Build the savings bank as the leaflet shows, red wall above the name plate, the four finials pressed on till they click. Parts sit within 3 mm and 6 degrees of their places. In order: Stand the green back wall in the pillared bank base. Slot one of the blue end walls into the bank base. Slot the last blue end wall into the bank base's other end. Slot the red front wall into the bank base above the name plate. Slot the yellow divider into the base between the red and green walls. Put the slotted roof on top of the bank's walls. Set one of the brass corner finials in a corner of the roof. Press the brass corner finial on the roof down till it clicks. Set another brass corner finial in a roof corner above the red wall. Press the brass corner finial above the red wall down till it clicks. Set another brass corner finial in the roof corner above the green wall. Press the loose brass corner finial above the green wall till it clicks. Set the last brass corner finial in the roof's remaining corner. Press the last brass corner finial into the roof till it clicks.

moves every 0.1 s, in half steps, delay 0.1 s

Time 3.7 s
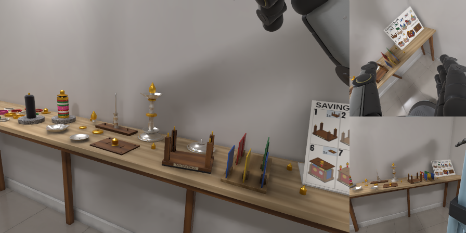C513 R540493311562555556536543417152t500408676i530590678m500590678r470590678e531344274

hold
R500504500
R500514500e500514500
R500526500e500526500
R500536500e500538500
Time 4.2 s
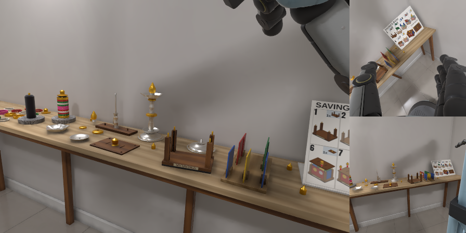C513 R540496311562555556536543417152t500408676i530590678m500590678r470590678e531346274

R500546500e504548498
R499548502e504550498
R500542500e501544498
R498540499e500540500
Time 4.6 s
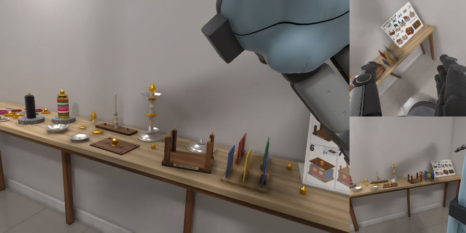C513 R540506311562555556536543417152t500408676i530590678m500590678r470590678e532356273

R498540499e499540502
R500540500e499540502
R500540500e499538502
R499542502e500542500
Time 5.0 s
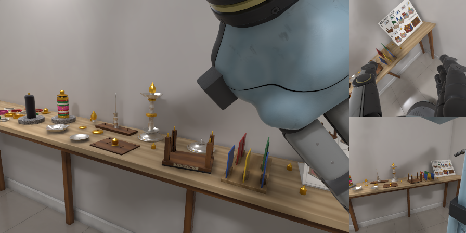C513 R540515311562555556536543417152t500408676i530590678m500590678r470590678e532365274

R499540502e500540500
R500540500e500540500
R500540500e500540500
R500538500e500538500
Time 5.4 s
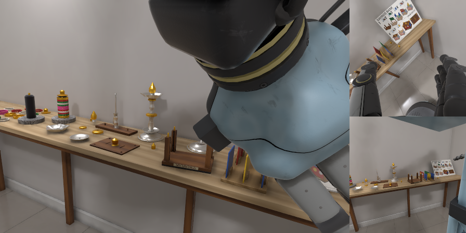C513 R540524311562555556536543417152t500408676i530590678m500590678r470590678e532374274

R500536500e500536500
R500530500e496528502
R500518500e493516503
hold
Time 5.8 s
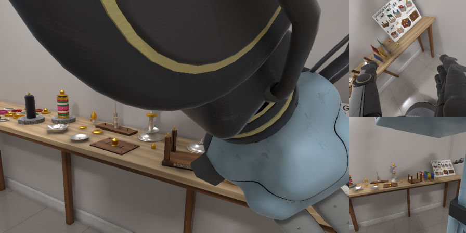C513 R540531311562555556536543417152t500408676i530590678m500590678r470590678e532381274

hold
hold
hold
hold
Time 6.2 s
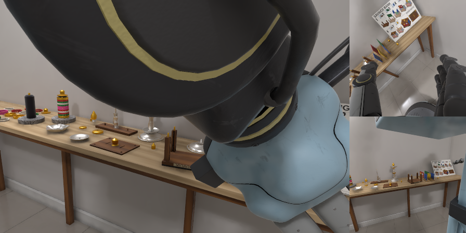C513 R540531311562555556536543417152t500408676i530590678m500590678r470590678e531382274

R502500518500496500500t500503500i500497500m500497500r500497500e512502537
R506498538498494499500t500506500i500494500m500494500r500494500e521500571
R511498560498490499500t500509500i500491500m500491500r500491500e517496576
R511496571497488498500t500510500i500490500m500490500r500490500
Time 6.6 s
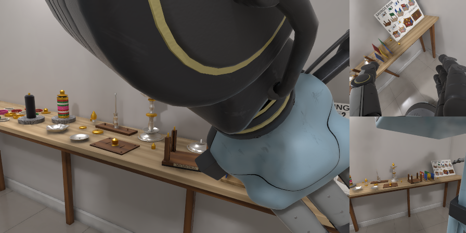C513 R541531317560555558539543418150t500412676i530586679m500586679r470586679e533382281

R512494580496488499500t500510499i500489499m500489499r500489499
R514496585496488499500t500508499i500489499m500489499r500489499
R515496591494486498500t500507500i500490500m500490500r500490500
R516494589492486497500t500506500i500490500m500490500r500490500e493476562
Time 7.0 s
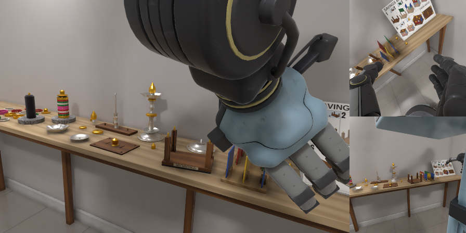C513 R544530335555557561547540421125t500423676i530572678m500572678r470572678e534379296

R516494589489486498500t500507500i500489500m500489500r500489500e488472562
R516494589489486498500t500508500i500488500m500488500r500488500
R515494591488488500500t500508499i500488500m500488500r500488500
R515494591486488500500t500509499i500488500m500488500r500488500
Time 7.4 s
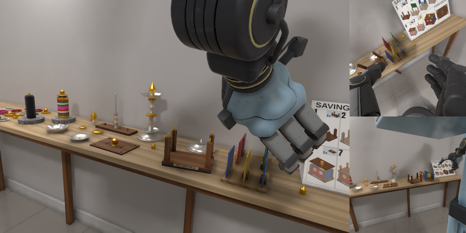C513 R547529354549560563556533424105t500430676i530559678m500559678r470559678e532373310

R516494589483488501500t500509500i500488500m500488500r500488500
R519496589483488501500t500510500i500488500m500488500r500488500
R522498591482488502500t500510500i500488500m500488500r500488500
R523498589479488503500t500511500i500488500m500488500r500488500
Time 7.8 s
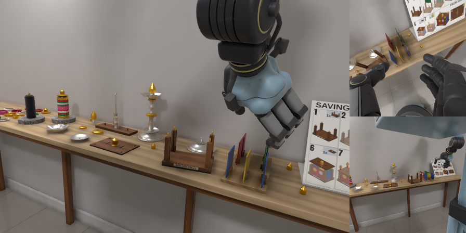C513 R551528374543568559562525426082t500440676i530545678m500545678r470545678e526366328

R524500587477486502500t500510500i500488500m500488500r500488500
R526502589476486504500t500511500i500488500m500488500r500488500e458480575
R531504587475488505500t500511500i500488500m500488500r500488500e461486570
R534506587475488505500t500512500i500488500m500488500r500488500e470494561
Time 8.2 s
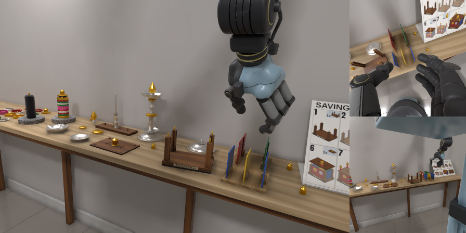C513 R556529394536578551569515430056t500452676i530531678m500531678r470531678e518361344

R536508583474488507500t500512500i500488500m500488500r500488500
R538512580472486506500t500512500i500495500m500495500r500495500
R543516576471486507500t500512500i500495500m500495500r500495500
R546520573471488507500t500512500
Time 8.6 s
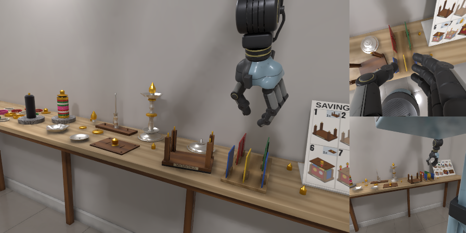C513 R565532414526590536577504436031t500466676i530520678m500520678r470520678e515364356

R550522566473488509500t500513500
R550528562473486509500t500504499i500497499m500497499r500497499
R554532557474486507500t500513495i500492497m500492497r500492497
R554534557474488507500t500502500i500501500m500501500r500501500
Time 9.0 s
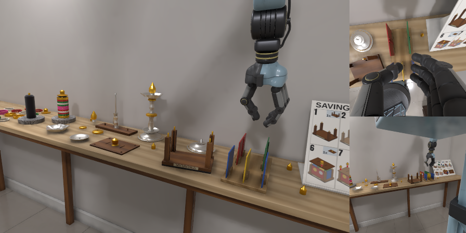C513 R575537426518596521582497443018t500475676i530517678m500517678r470517678e522374356

R550536554476488508500t500501500i500501500m500501500r500501500e531598532
R547538549476488508500t500509497i500497499m500497499r500497499e526604536
R541538539480490506500t500499501i500502501m500502501r500502501
R531538532483492503500t500500501i500501500m500501500r500501500
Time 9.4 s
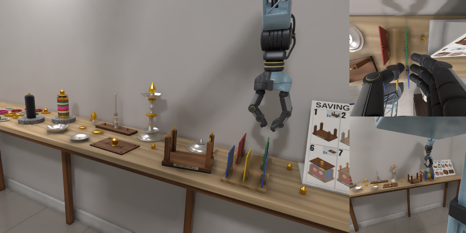C513 R586545436510599504587493451010t500482674i530515677m500515677r470515677e529395363

R518536524489494502500t500506498i500498499m500498499r500498499
R512530515492496502500t500499502i500502501m500502501r500502501
R506522506t500499501
R502516501t500496502
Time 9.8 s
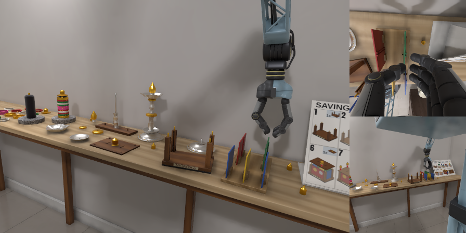C513 R589552441507600496589492455009t500483674i530516677m500516677r470516677e529411371

hold
R500502500
R500500500
hold
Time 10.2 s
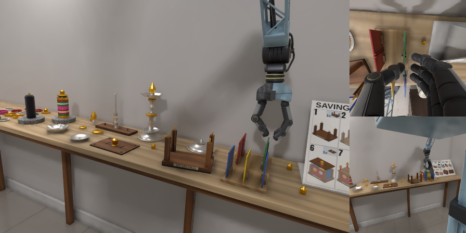C513 R589554441507600496589492455014t500480676i530518678m500518678r470518678e529413371

hold
R498508503
R496520509
R495532511
R496538507
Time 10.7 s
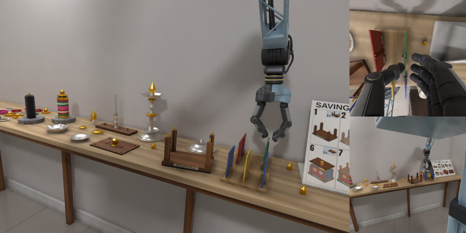C513 R589557442507600496589492455014t500480676i530518678m500518678r470518678e529416373

R497542501
R500538500
R500530500
R500518500
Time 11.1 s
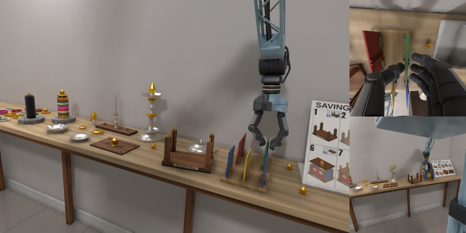C513 R589565443507600496589492455014t500480676i530518678m500518678r470518678e529423375

R500510500
Re504506493
hold
hold
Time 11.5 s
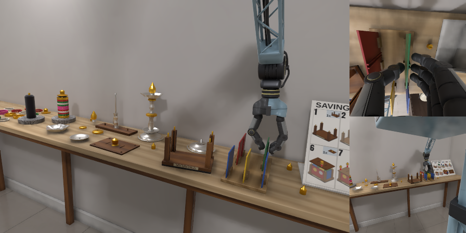C513 R589567443507600496589492455014t500480676i530518678m500518678r470518678e529424375

Rt500501500i500498500m500498500r500498500
Rt500504500i500495500m500495500r500495500
hold
Rt500504500i500495500m500495500r500495500
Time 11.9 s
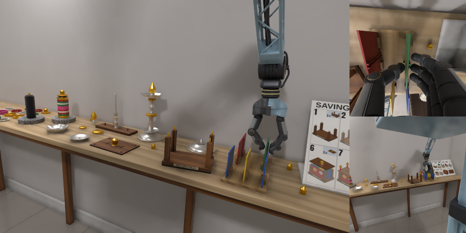C513 R589567443508600496589491455012t500481676i530516678m500516678r470516678e529424374

Rt500504500i500495500m500495500r500495500
Rt500504500i500495500m500495500r500495500
Rt500499500i500498500m500499500r500498500
Rt500505498i500498499m500497498r500498499
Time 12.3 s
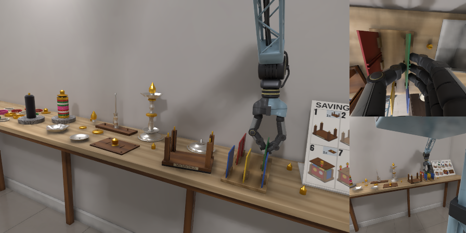C513 R589567443508600496589491455003t500485676i530510678m500511679r470510678e529424374

Rt500511495i500495497m500494497r500495497
Rt500516492i500493496m500492496r500493496
R498496499t500512494i500495497m500494497r500494497
R498484499t500512495i500494498m500493498
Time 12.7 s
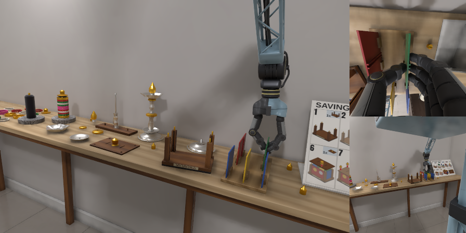C513 R589567443508600496589491455000t500487675i530509677m500510678r470509677e529424374

R500466500503502499500
R498448499507506500500
R496436495513508499500
R493426493522512500500t500512495m500493497r500493498
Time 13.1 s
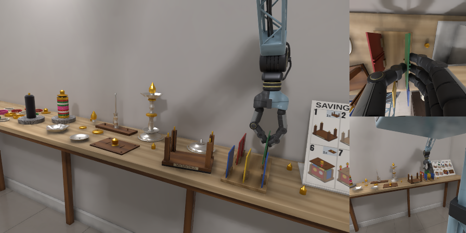C513 R588559443508600500588493452000t500487675i530509678m500510678r470509677e529417372

R487420487528518501500
R480424482529520503500e511410421
R474432478531520504500t500514494i500493497m500492497r500492497
R465444473530520505500t500516493m500491496r500491496
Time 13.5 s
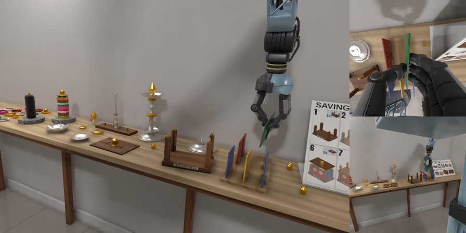C513 R585543440510598518581503441000t500487675i530508678m500510678r470509678e531397360

R459452468529520507500t500517492i500492496
R453466467528522509500
R449476464527522510500
R443484463526522512500
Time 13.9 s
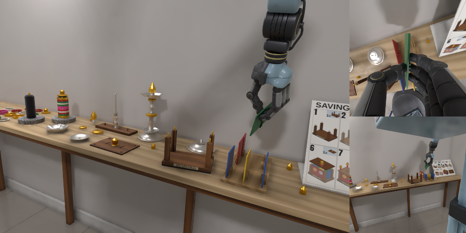C513 R576533434510592537570520431000t500487675i530508677m500509678r470509678e531383344

R438488467525524514500
R430490478521526516500
R422490495517526518500t500514493i500494497m500492496
R418492509510528521500t500516493i500493497m500491496
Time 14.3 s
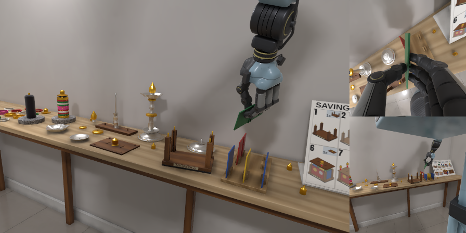C513 R562530428510586550553538424000t500487675i530508677m500509678r470509678e532377331

R419492521503528521500r500490496
R425494535494528520500t500516492
R432496542490526520500
R444496542486524517500
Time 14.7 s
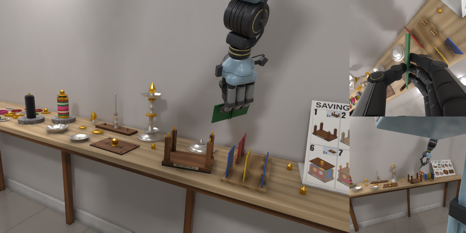C513 R545529434507587549529545415000t500487675i530508677m500509678r470509678e526371339

R454496537483522515500
R460496536481520511500
R462498537479518510500e430478596
R465498535479516510500e433486588
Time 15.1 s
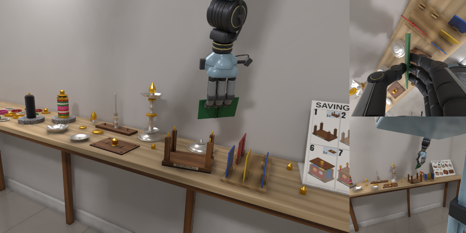C513 R535528441505593537510536407000t500487675i530509677m500510678r470509678e513364359

R469500530478516507500e428492589
R468500534478518507500e423496588
R466500533477518506500
R466502533475518505500
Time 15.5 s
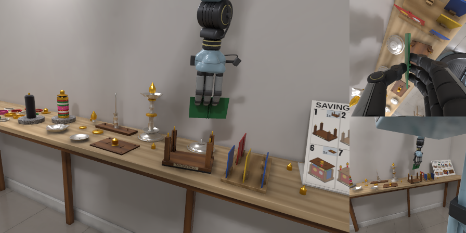C513 R528529448501598522496522402000t500487675i530508677m500510678r470509678e499363377

R466506533475518505500
R465510535472518506500
R468516534472518503500t500513494i500494498m500492497r500492496
R475524527476516501500t500512495i500495499m500493497e441548572
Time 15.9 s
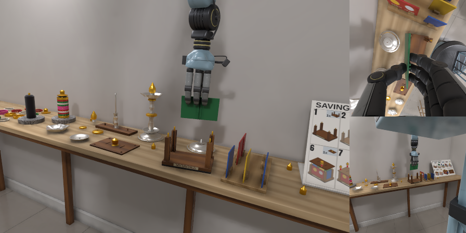C513 R520530455498600502482502402000t500487675i530508677m500510678r470509678e484367395

R482528517483512501500t500511495e455546559
R493524507490506501500t500512495i500494498r500493497e470534538
R499518502t500511495m500493497e485518519
Ri500495497e495508508
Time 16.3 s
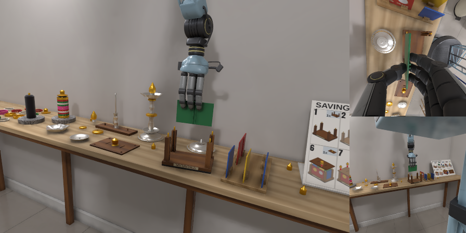C513 R517536458497600491474491404000t500487675i530509678m500510678r470509677e474376407

hold
hold
hold
hold
R499508497497500501500
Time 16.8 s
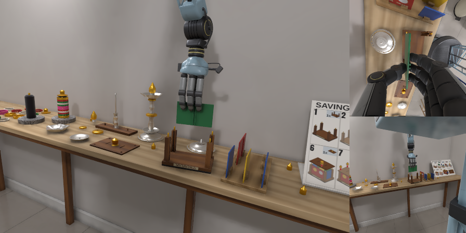C513 R517536458498600491475491404000t500487675i530509677m500510678r470509677e473377408

R498518496
R499526497497500501500
R501528498
R500524500
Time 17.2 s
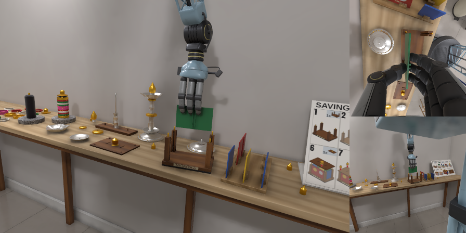C513 R517541457497599489475489404000t500487675i530509677m500510678r470509677e473380410

R500520500
R500522500
R500528500
R500540500
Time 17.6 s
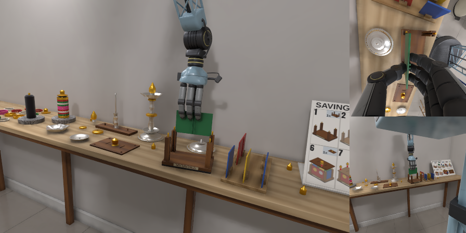C513 R517546457497599489475489404000t500487675i530509677m500510678r470509677e474384411

R500552500
R500558500
R500556500
R498550499
